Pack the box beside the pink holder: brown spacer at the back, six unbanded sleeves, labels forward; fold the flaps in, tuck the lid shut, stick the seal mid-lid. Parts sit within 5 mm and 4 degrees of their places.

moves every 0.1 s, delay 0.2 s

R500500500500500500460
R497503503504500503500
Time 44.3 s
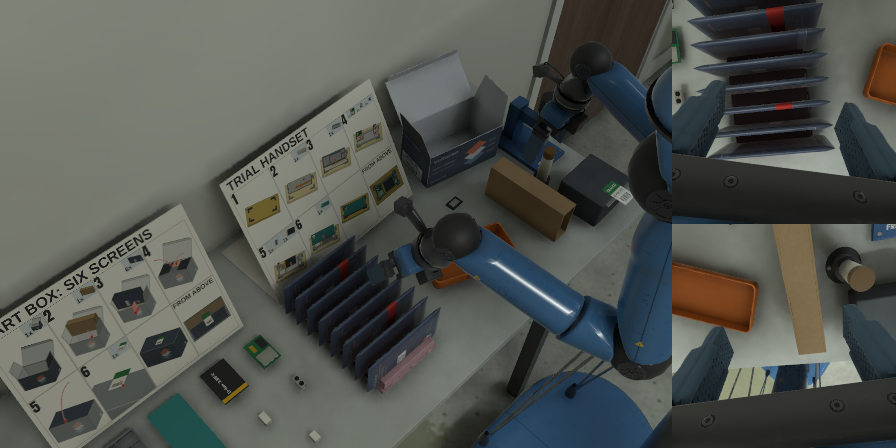C552 R605793526483599500572512568094e674761478 L526792452468588535588514546094e613759393

R492508508509500506500
R489510511513500509500
R488511512515500510500
R490510511515500510500
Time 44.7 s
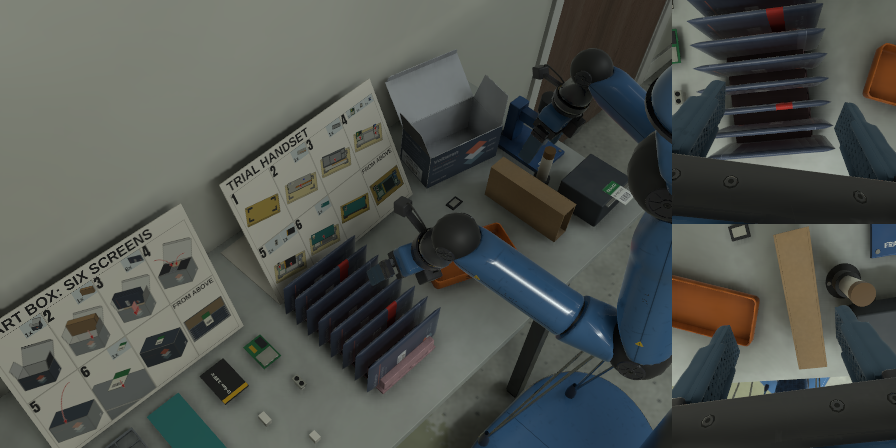C552 R602796529476596512571510569068e677761475 L526792452468588535588514546094e613759393

R493510511514501510500
R496511509515501510500
R500513505515500509500
R503521502513500508500
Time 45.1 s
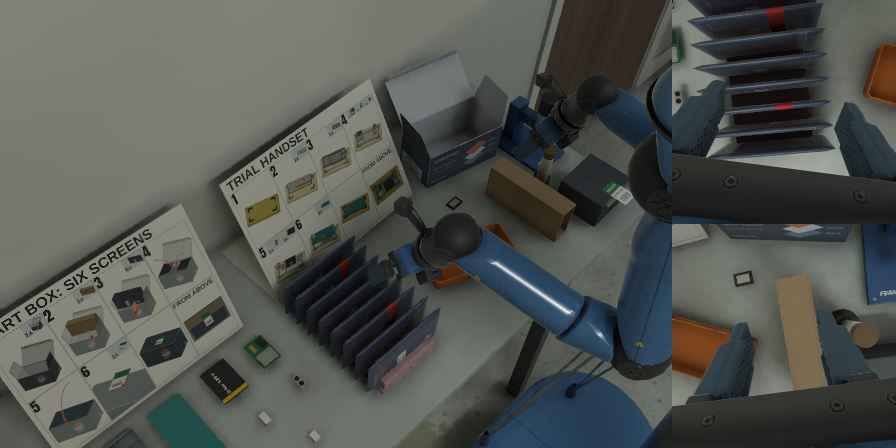C552 R599800534463587532571504570054e685760469 L526792452468588535588514546094e613759393

R505531500510500507500
R504528499507500505500
R502513499
hold
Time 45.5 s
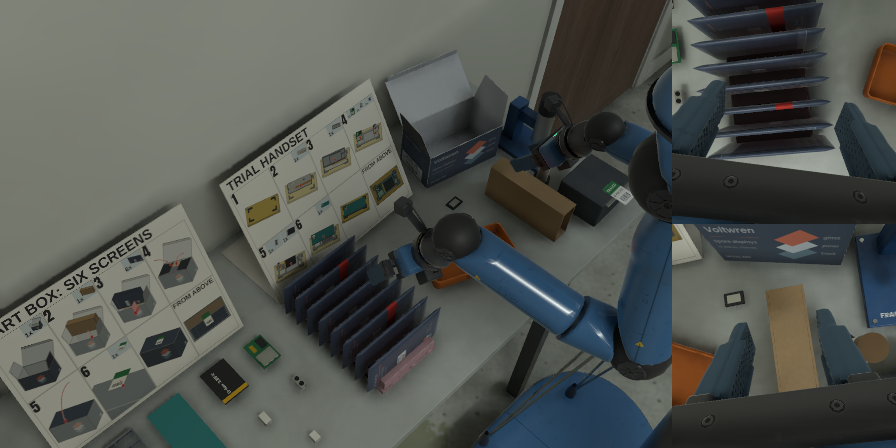C552 R600811534455577545571500571054e693759465 L526792451468588535588514546094e613759393

hold
R500512501
R500523501
R500522501
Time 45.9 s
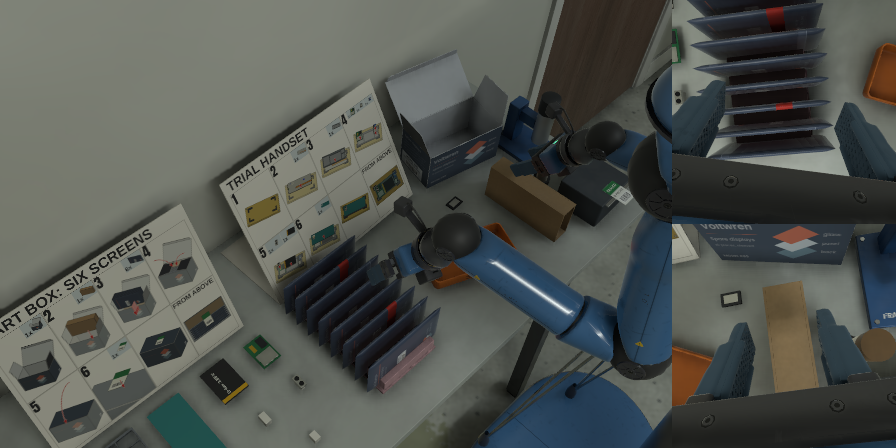C552 R600814535455577545571500571054e693759464 L526792452468588535588514546094e613759393

R500517500
R500515500
R500513500500500499497
R500508500
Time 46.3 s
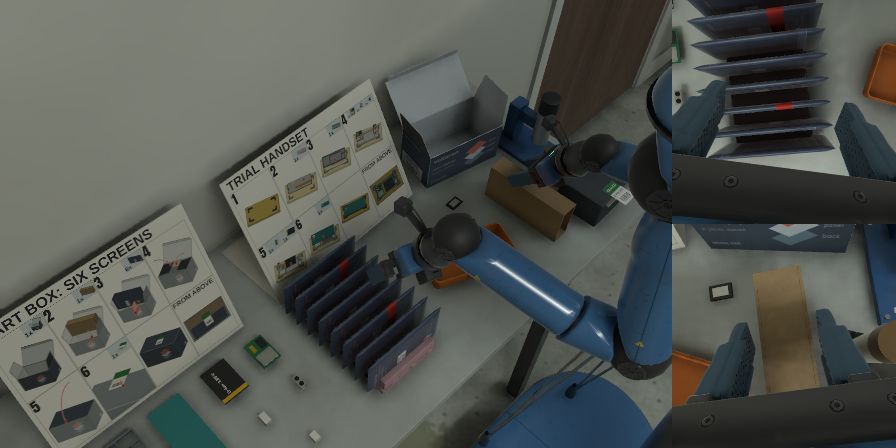C552 R600823535454577546571500571054e692759465 L526792452468588535588514546094e613759393

hold
R500500499500500500496
hold
R501500500500500500497
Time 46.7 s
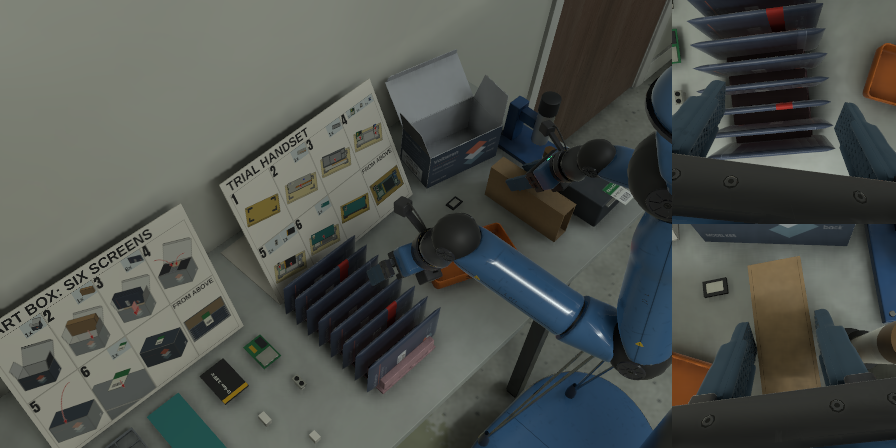C552 R600825535455577546571499571050e691759466 L526792452468588535588514546094e613759393

hold
R500499500500500500497
hold
R500500500500500500497
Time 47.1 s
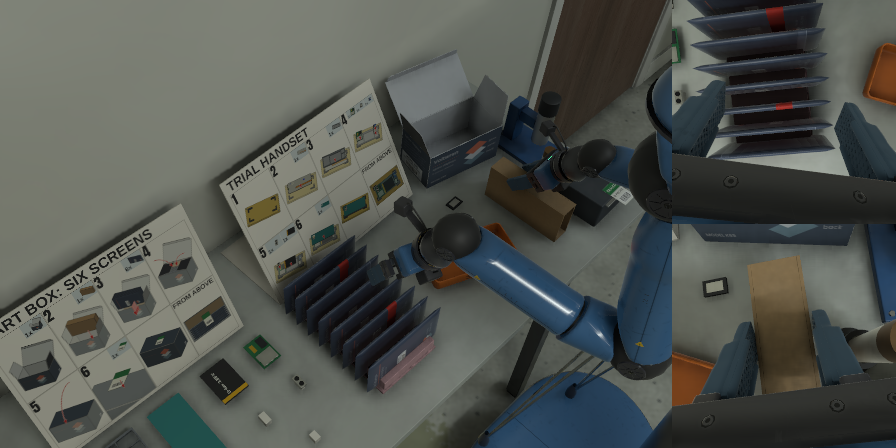C552 R600825535455577546571499571045e691759466 L526792452468588535588514546094e613759393

hold
hold
R500496500500500500496
R500477500500500500509
R500456500
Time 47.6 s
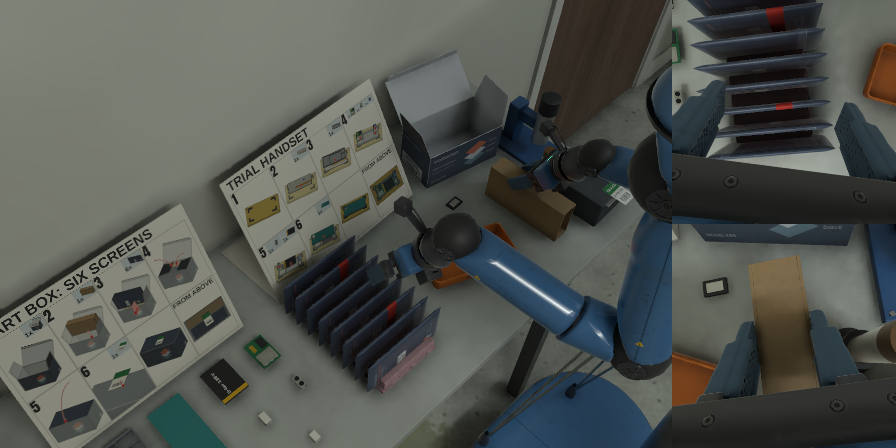C552 R600825535455577546571499571043e691759466 L526792452468588535588514546094e613759393

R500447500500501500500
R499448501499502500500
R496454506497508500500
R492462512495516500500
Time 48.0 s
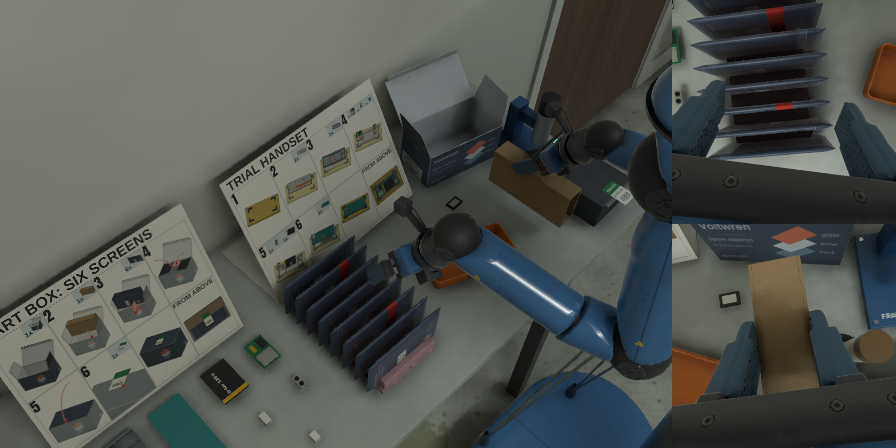C552 R600806535455577546572500570044e693759465 L526792452468588535588514546094e613759393

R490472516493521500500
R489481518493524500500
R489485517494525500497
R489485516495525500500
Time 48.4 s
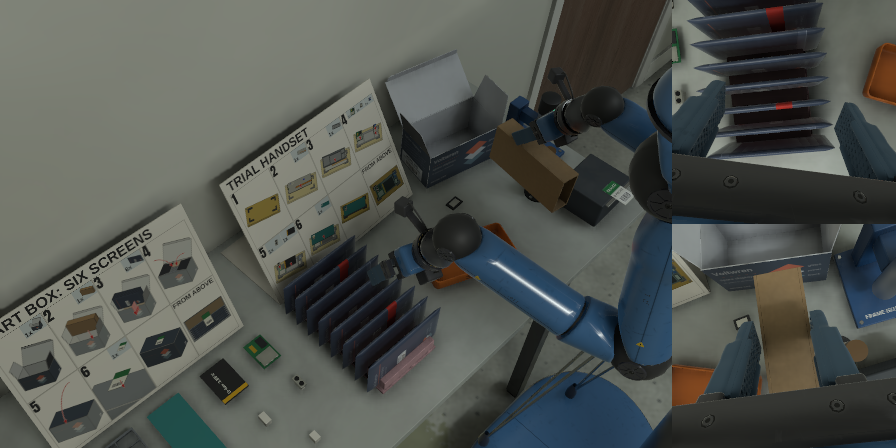C552 R597791540467581549586505550042e682761472 L526792451468588535588514546094e613759393

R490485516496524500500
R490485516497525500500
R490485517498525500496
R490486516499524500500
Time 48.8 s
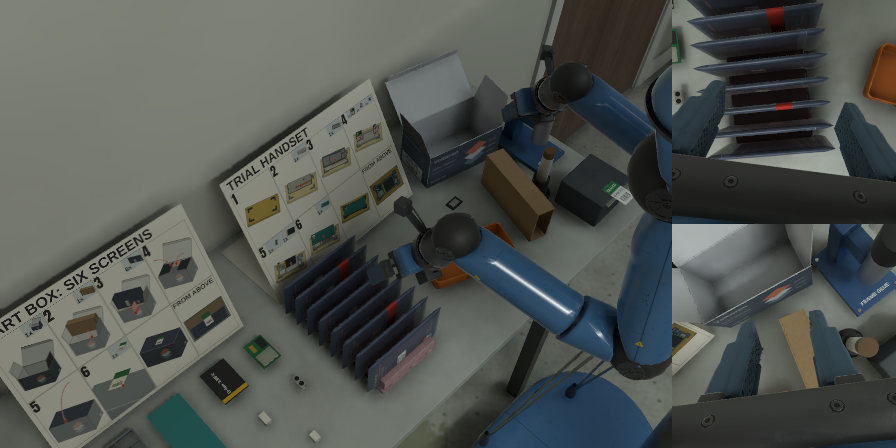C552 R593785547486584552599508514040e665760481 L526792452468588535588514546094e613759393

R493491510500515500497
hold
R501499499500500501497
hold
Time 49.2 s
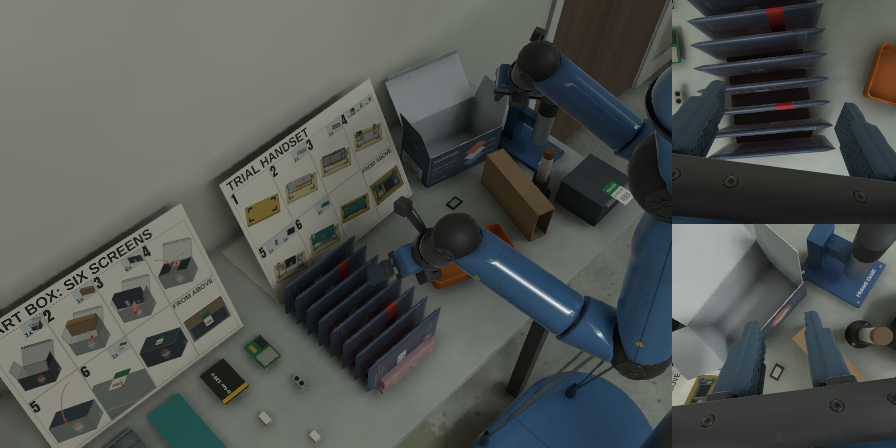C552 R589780553501585553599508486035e655757487 L526792452468588535588514546094e613759393

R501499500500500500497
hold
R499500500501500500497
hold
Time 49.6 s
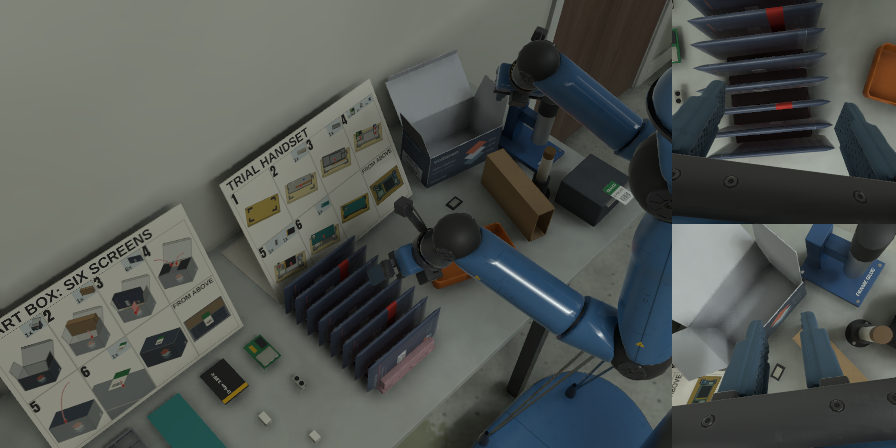C552 R590780553500585553599508486029e655757486 L526792451468588535588514546094e613759393

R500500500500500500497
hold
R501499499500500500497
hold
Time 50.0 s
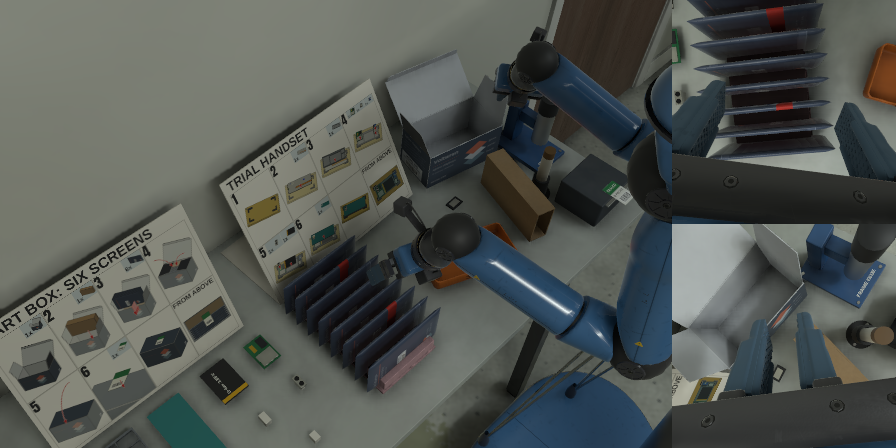C552 R589780553500585553599508486023e656757486 L526792452468588535588514546094e613759393

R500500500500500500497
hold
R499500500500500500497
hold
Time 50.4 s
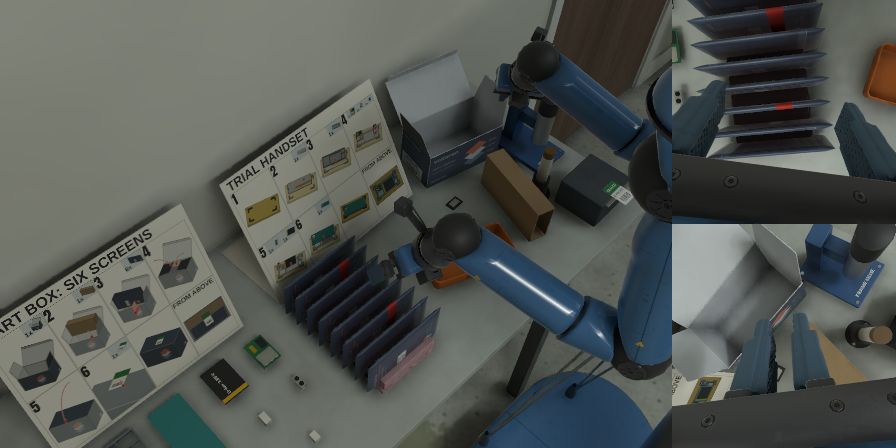C552 R590780553500585553599508486017e656757486 L526792452468588535588514546094e613759393

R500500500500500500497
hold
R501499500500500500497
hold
